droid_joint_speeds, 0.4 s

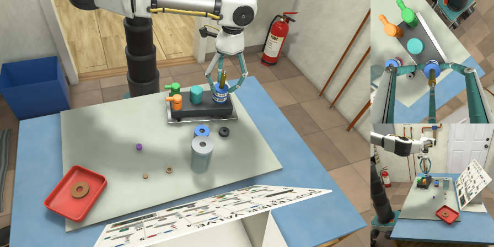R joints 72 -1 -86 70 -109 87 144, 475 183 914, 0 0 -100, -29 96 0, 45, tips 0 -29 199, 24 14 200, -26 15 200. Torso joints 463. Base. Camera 1054 -147 1484, -61 23 -76, 30 95 5

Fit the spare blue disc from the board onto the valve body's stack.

[0.14, 0.04, 0.10, 0.14, 0.11, 0.16, 0.10, 0.67, 0.000, -0.018, 0.000, 0.016, 0.009, 0.000, -0.014, 0.008, 0.000, 0.000, 0.000, 0.000, 0.000]
